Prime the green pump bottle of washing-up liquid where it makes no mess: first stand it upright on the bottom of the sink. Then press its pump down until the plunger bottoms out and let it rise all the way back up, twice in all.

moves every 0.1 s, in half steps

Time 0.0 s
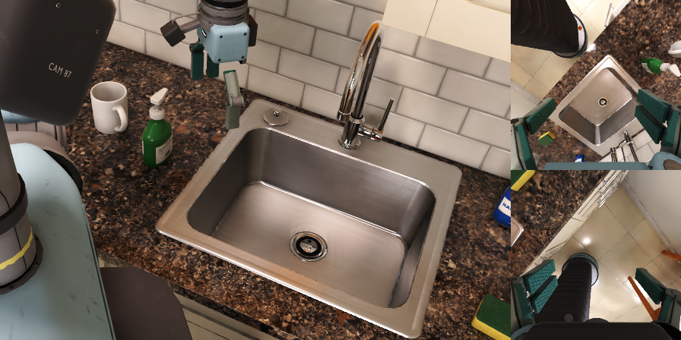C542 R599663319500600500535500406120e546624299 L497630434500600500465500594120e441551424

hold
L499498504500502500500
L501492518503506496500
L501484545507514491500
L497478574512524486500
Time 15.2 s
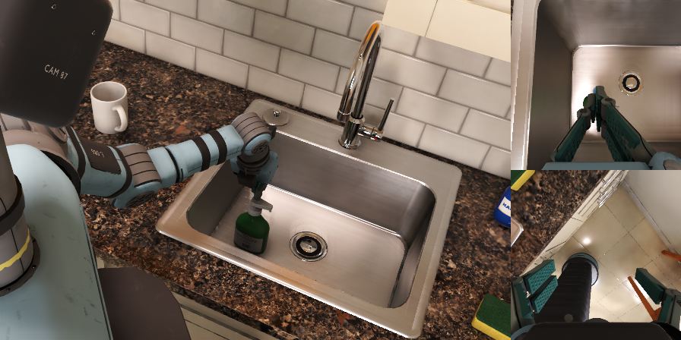C542 R599663318500600500535500406120e546624299 L522716473516593534591499458000e464659419

hold
L500518502
L500524502
hold
L501504504
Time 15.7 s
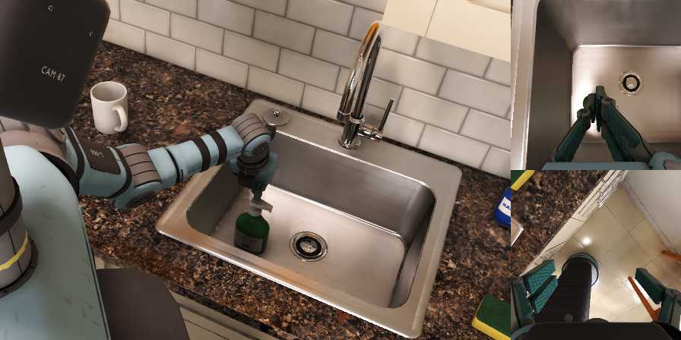C542 R599662318500600500535500406120e546624299 L522716473516593534591499458000e464659419

hold
hold
hold
L500508500
hold
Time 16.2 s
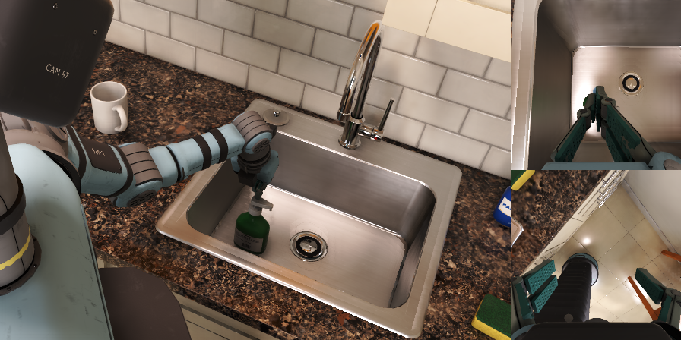C542 R599663319500600500535500406120e546624299 L522715473516593534591499458000e464659419

hold
L500502502
L498492500
L498484500
L500478500502500500500
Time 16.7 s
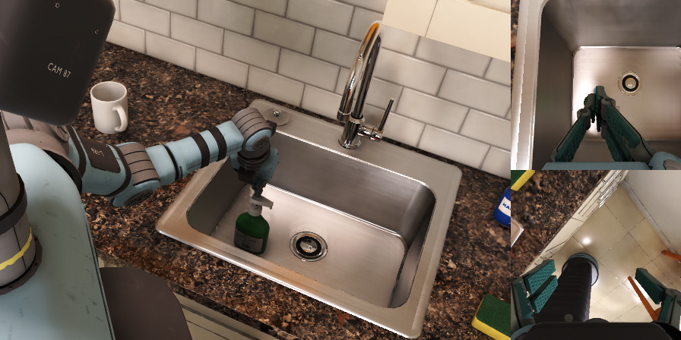C542 R599663319500600500535500406120e546624299 L522713473516593534591499458000e463659420

L500484500
L500492498
hold
hold
L500512500
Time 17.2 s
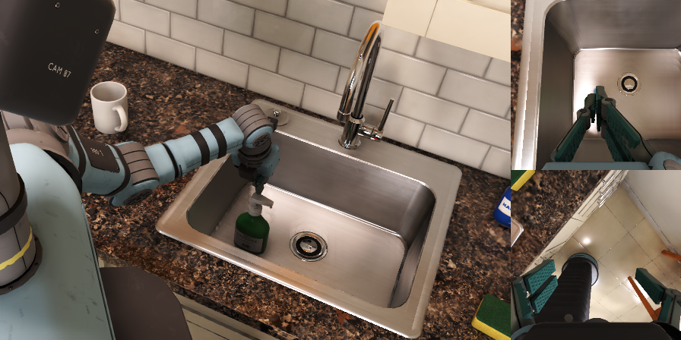C542 R599663319500600500535500406120e546624299 L522711473516593534591500458000e463659420

L500522502
L498526500
L498524498
L500524500
L500524500
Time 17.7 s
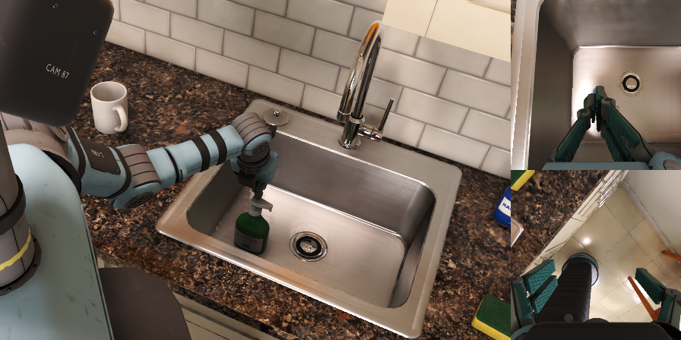C542 R599663318500600500535500406120e546624299 L522715473516592535591500458000e464659419

L500522500
L498522502
hold
L501504504
hold
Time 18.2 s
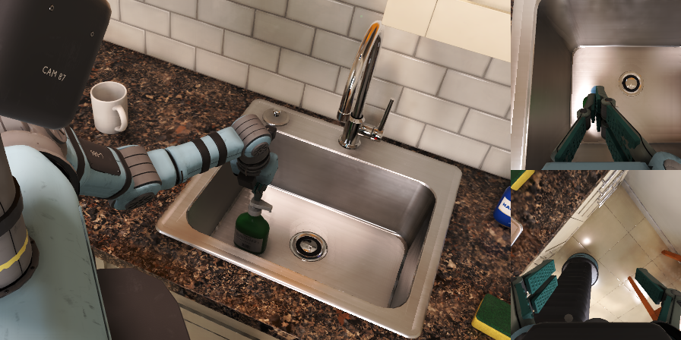C542 R599663318500600500535500406120e546624299 L522715473516592535591500458000e464659419

L501508504500500500500
hold
hold
L500508500
L500508502
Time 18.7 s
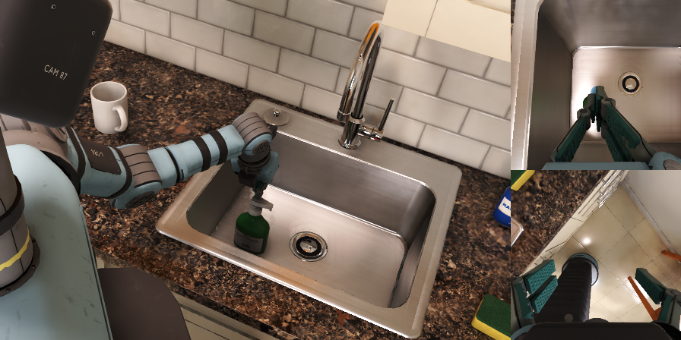C542 R599663318500600500535500406120e546624299 L522715473516592535591500458000e464659419

L500506502
L500506502
L500504502
hold
L500502500
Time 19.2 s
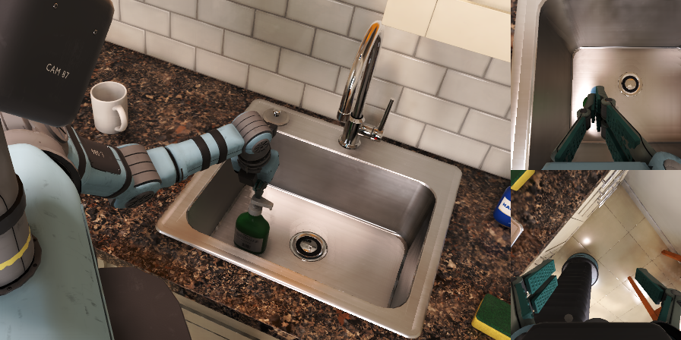C542 R599663319500600500535500406120e546624299 L522714473516592535591500458000e464659419

L498502500
L498502500
L500502502
hold
hold
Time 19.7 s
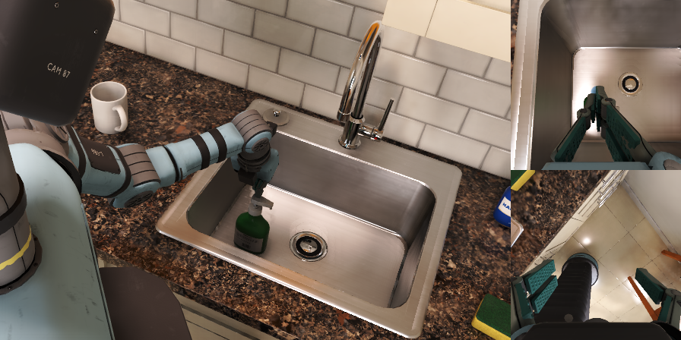C542 R599663319500600500535500406120e546624299 L522714473516592535591500458000e463659419

hold
hold
L500512500
L500518500
L500520500
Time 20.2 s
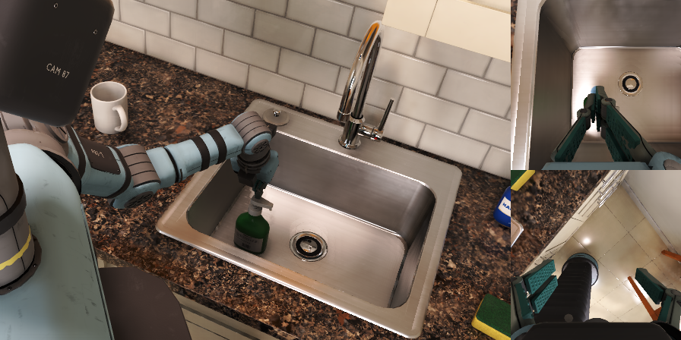C542 R599663319500600500535500406120e546624299 L522715473516592535591500458000e463659419

L500520500
L500518500
hold
hold
hold
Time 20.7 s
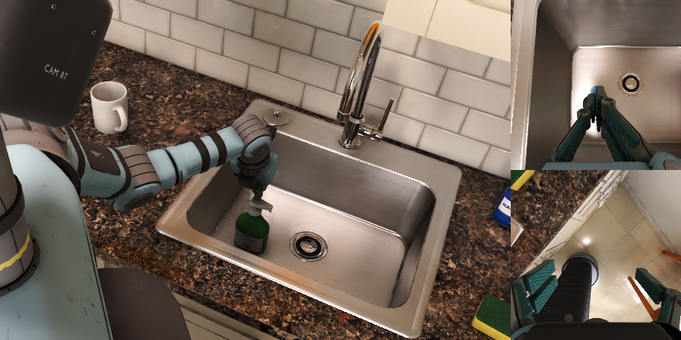C542 R599663318500600500535500406120e546624299 L522716473517592535591500458000e464659418

hold
hold
hold
L500516502
L500518502
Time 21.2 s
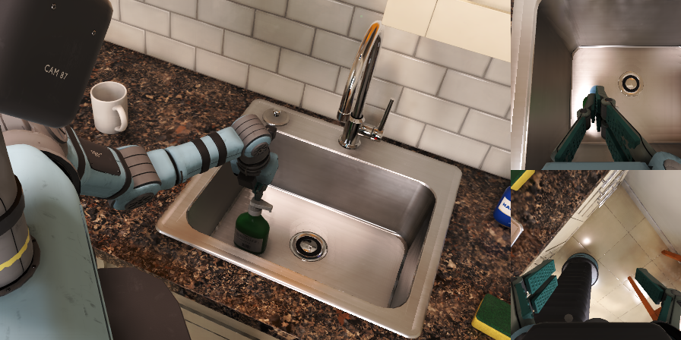C542 R599663318500600500535500406120e546624299 L522716473517592535591500458000e464659418

hold
hold
hold
L498498502
L496480501
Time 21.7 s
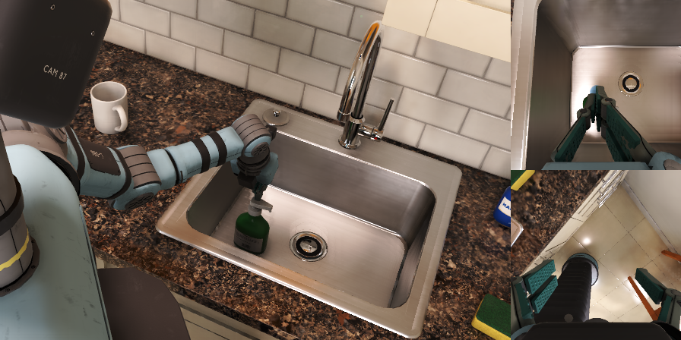C542 R599663318500600500535500406120e546624299 L522715473517592535591500458000e463659419

L497466504
L500454502500500500540
L497438493500500500540
L491428482500500500540
L485430467500500500540
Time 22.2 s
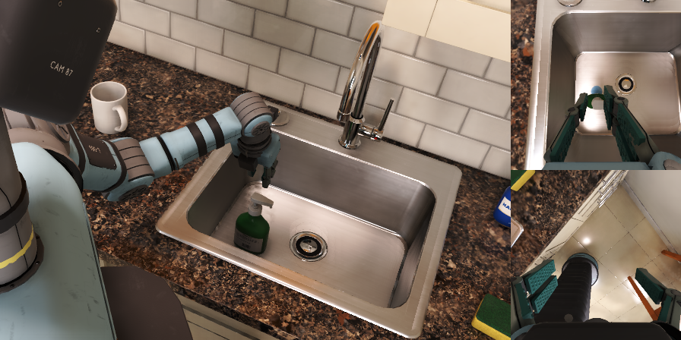C542 R599663319500600500535500406120e546624299 L521701472517592535591499458036e460658422

L480438458498500502540
L483456465498500502540
L489474480498500502540
L495488491498500502532
L499496496
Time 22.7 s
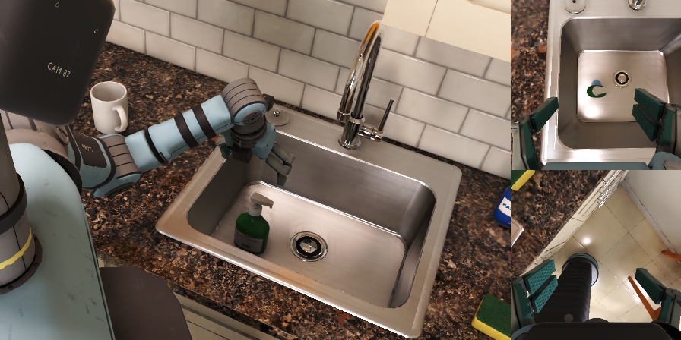C542 R599663319500600500535500406120e546624299 L517691464517592535591499458114e455658423

hold
hold
hold
hold
hold
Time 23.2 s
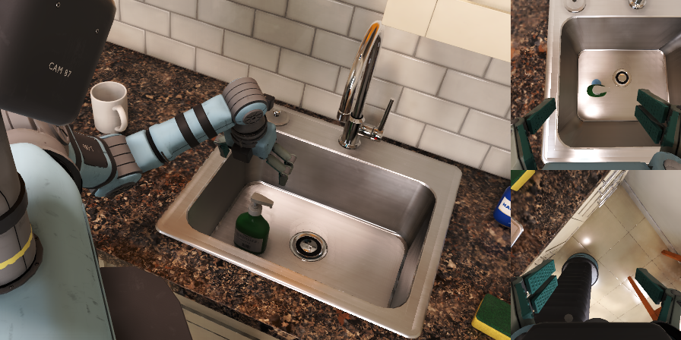C542 R599663319500600500535500406120e546624299 L517690464517592535591500458119e456658423

hold
hold
hold
hold
hold
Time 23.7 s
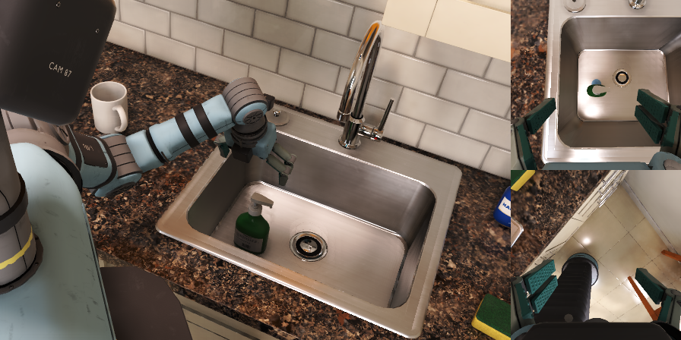C542 R599663319500600500535500406120e546624299 L517691464517592535591499458119e456658423

hold
hold
hold
hold
hold
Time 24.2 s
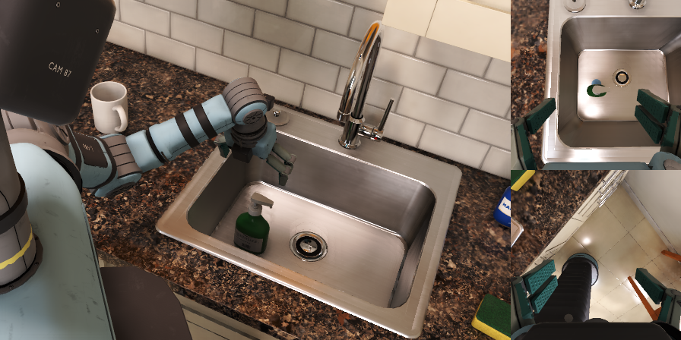C542 R599663319500600500535500406120e546624299 L517691464517592535591499458119e456658423

done
